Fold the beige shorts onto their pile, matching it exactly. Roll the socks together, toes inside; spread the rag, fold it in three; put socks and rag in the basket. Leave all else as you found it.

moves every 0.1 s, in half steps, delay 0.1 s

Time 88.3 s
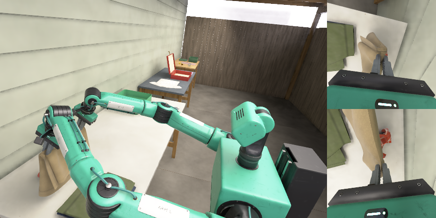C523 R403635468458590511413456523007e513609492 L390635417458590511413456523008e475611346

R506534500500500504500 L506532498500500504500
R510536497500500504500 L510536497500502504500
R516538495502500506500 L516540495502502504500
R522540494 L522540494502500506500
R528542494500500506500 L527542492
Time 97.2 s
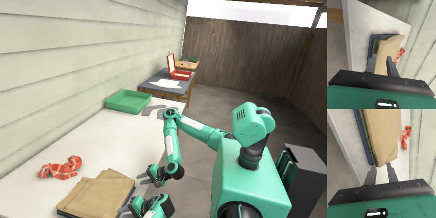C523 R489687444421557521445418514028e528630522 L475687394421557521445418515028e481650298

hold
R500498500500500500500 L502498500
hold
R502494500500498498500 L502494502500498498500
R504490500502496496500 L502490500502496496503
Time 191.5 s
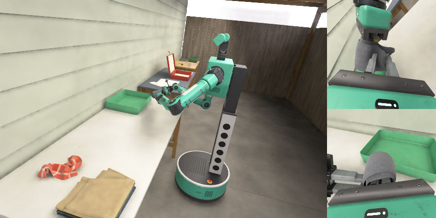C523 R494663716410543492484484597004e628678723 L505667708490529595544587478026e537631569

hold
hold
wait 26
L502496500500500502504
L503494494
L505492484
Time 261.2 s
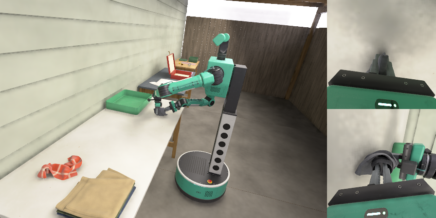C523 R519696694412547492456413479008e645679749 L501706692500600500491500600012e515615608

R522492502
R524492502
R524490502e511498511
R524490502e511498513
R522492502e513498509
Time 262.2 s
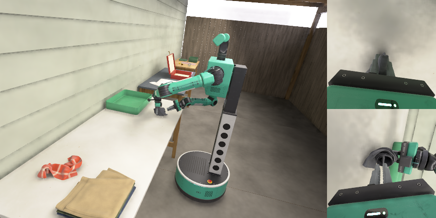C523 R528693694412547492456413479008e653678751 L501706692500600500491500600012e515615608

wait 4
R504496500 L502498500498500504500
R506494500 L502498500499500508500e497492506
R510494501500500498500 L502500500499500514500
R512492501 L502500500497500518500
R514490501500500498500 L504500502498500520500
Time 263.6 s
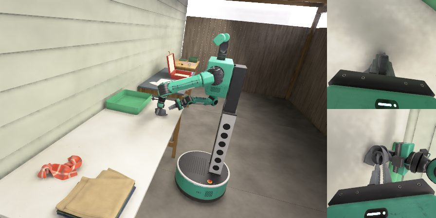C523 R532690695413549492454414478008e656678753 L501706692472596497491500600012e515614611

R510492501500500498500 L502502498499500516500
R508494499 L502502500499500510510
R506496500 L502502500498500506504
L502502500500500502508
hold
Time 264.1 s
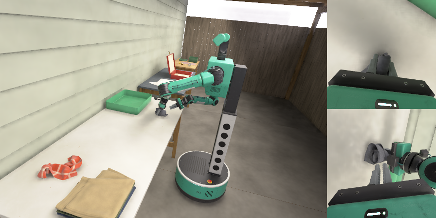C523 R534689695414550492453415478008e656677753 L502707692462592496491500600017e515615612

L502498498500500500500
hold
hold
hold
L502498500500500500512
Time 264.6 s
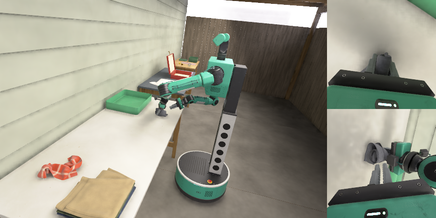C523 R534689695414550492453415478008e656677753 L502707692462593496491500600026e515615612

hold
L502496500500500500514
hold
L500496500500500500514
hold
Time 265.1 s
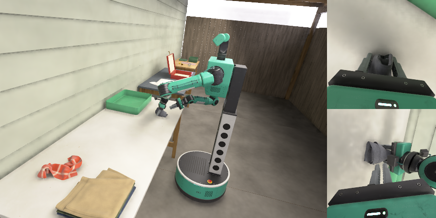C523 R534689695414550492453415478008e656677753 L502706692463593496491500600062e515614612

L502496500500500500514
hold
L502496500500500500510
hold
hold
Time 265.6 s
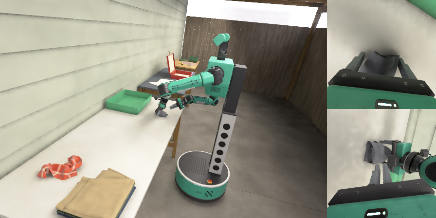C523 R534689695414550492453415478008e656677753 L502706692463593496491500600090e515614611

hold
hold
R503492510510492495505 L504490502500500502520
R505484518517484489500 L508482501
R506480524521482486500 L510478501500500500500
R506482524521480486503 L510476501
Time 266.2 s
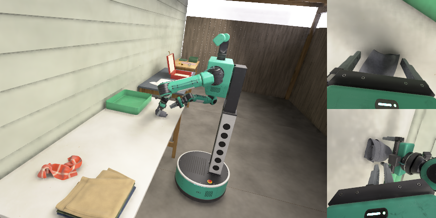C523 R535686698418556490450420466013e651676761 L503703692462593496491500600110e515613611

R506482524521480486500e449486558 L512470501
R504482524521480486500 L514466501
R504482524521482486500 L514466501
R504482524521480486505 L514464501
R504482522521480486500 L514462499e492474501
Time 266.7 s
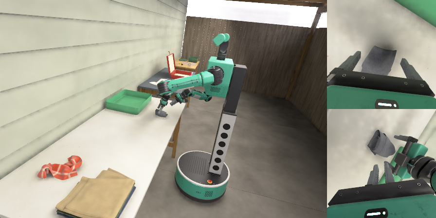C523 R535682704428568487449435443021e639673773 L506695693462593496491500600110e513609610

R504482524521482486500 L512462499e494478498
R502482524521482486500 L512462499502496496500e496482494
R502482524521480486505 L512462497501490492500
R502484522521480486500 L507460493503486490500
R500484522521480486503 L507462493503486490500
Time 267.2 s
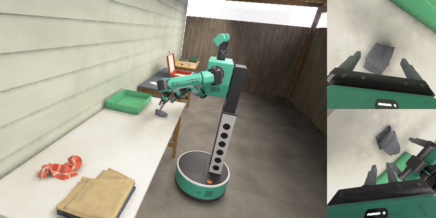C523 R536678711439578489455454424026e627667782 L508685692467594496485499599110e512604608

R498484522521482486500 L505466492503486488500
R498484522521482486500 L503468490505486488500
R498486520521480488500 L499470488505486488500
R496486520519478488505 L497470486505484488500
R493486519515476491500e462470529 L493472487505484486500
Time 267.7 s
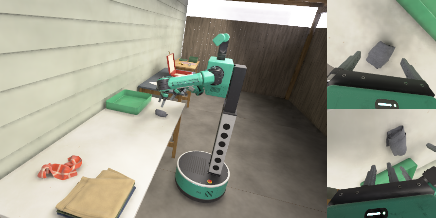C523 R535674717449586494466474410034e616662787 L508677689478597496472498596110e512601602

R491486517511472493503 L491474485505484486492
R491486517509470493500 L489478483503484486500
R489486517507470493500 L487478483503484486492
R487486515507470493500 L485480483505484486500
R487488515509470493505 L485482483505484488492
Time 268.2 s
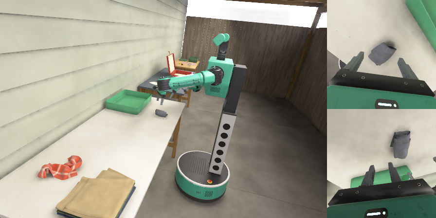C523 R531671721457590490490484402037e610654795 L505671685492600498458499591094e513599596

R487488513509470493500 L484484481505482488500
R485488515509470493500 L482484481503480490492
R485488515507468493500 L481484484502478494500
R485488513508468495505 L481486484502476498492
R483490513508470495500 L481486486500474500500
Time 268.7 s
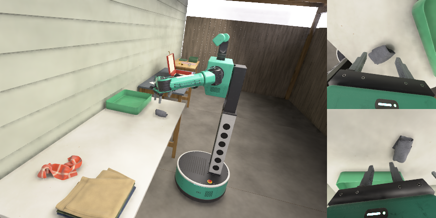C523 R527668725466593486518492402047e604646800 L499668681499600500442500581070e514599591

R483490513509470493503 L481488484500474500492
R481490514509470493500 L479488486500476500500e500490494
R479492514509470493500 L481490486500476500492
R479492512510470495500 L481490488500476500500
R479492512508470495500 L481490488500476500496
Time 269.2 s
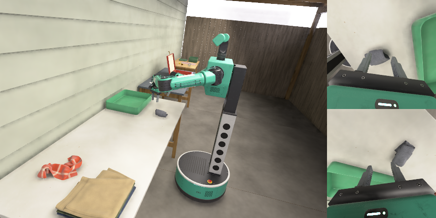C523 R521666729475596486544498410050e597640802 L494665677500600500425500566054e514597588

R479492512507470493500 L483490487500476500500
R479492514509470493500 L483492489500478500500
R477490514510470495500 L483492489500478500500
R477492512510470495500 L485494491500480500500
R477492512509470493500 L485494491500480500500
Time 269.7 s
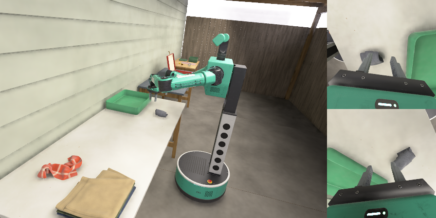C523 R515665732484598487567501425050e589633802 L489663675500600500413500549050e515597586

R477492512509470493500 L485494491500482500500
R475494512507470493500 L485492491500482500500
R475494512508470495500 L487494493498484500500
R475492514510470495500 L489494493498484502500
R475492514510470495500 L492496495500486502500
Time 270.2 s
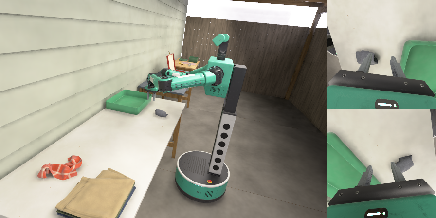C523 R508663735493599492585502447050e582627800 L485662673500600499406500535050e515597586

R475494512509470493500 L492494495500488500500
R473494512509470493500 L494496495500490500500
R473494512510470495500 L494496497500490500500
R475492512508472495500 L496496496500492500500
R487494507504482498500
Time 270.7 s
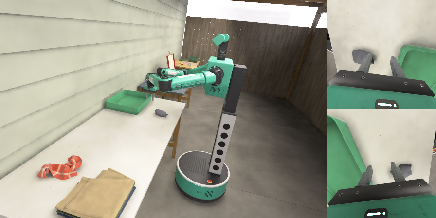C523 R501662738499600499596500472050e574621796 L482662671500600499403500526050e515597585

R496496504502494500500
R502498500
hold
hold
hold
B500501500
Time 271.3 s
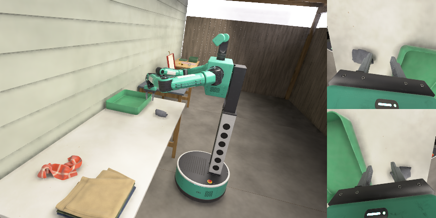C523 R500662739500600500597500475050e574621796 L482662671500600499403500526050e515596585

B501504500
B502509500
B503514500
B503519500
B504524500
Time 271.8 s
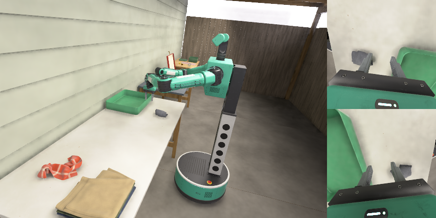C523 R498662734500600500597500475050e571621791 L480662667500600499403500526050e513596580

B505530500
B506534500
B507538500
B508542500
B508545500
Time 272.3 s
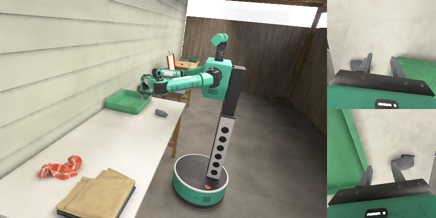C523 R489662717500600500597500475050e563621774 L472662650500600499403500526050e504596564

B509550500
B510554500
B511559500
B511560500
R502498500 B511564500
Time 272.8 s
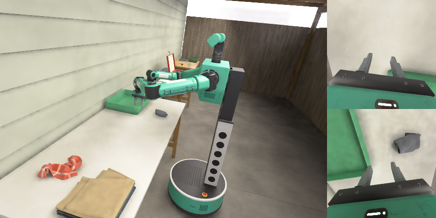C523 R477662691500600500597500475050e550621748 L459662624500600499403500526050e491597537

B512566500
B512569500
B513571500
B513573500
B514574500
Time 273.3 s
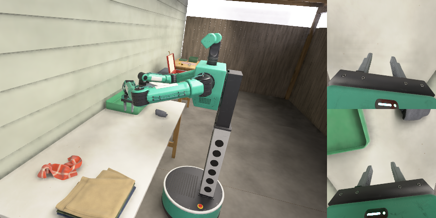C523 R460662658500600500597500475050e534621715 L443662590500600499403500526050e475596504

B513575500
B513575500
B514577500
B514578500
B514577500
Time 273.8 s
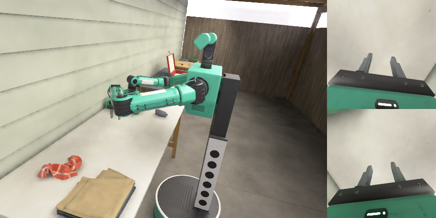C523 R443662621500600500597500475050e516621678 L425661554500600499403500526050e458596468

B514575500
B514576500
B513574500
B513572500
B513572500
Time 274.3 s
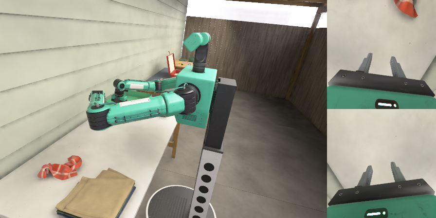C523 R425662586500600500597500475050e499621643 L407662518500600499403500526050e440596432

B512568500
B512567500
B512564500
B511561500
B510558500
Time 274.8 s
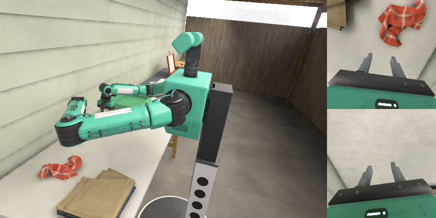C523 R410662554500600500597500475050e484621612 L392662487500600500403500526050e425596401

B510555500
B509549500
B508546500
B507542500
B507538500
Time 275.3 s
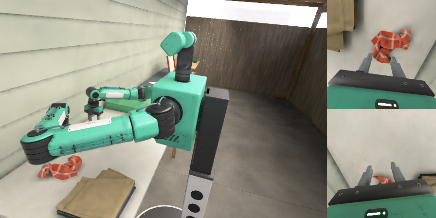C523 R398662531500600500597500475050e472621588 L381662463500600500403500526050e413596377

B506534500
B506529500
B505524500
B504519500
B502515500
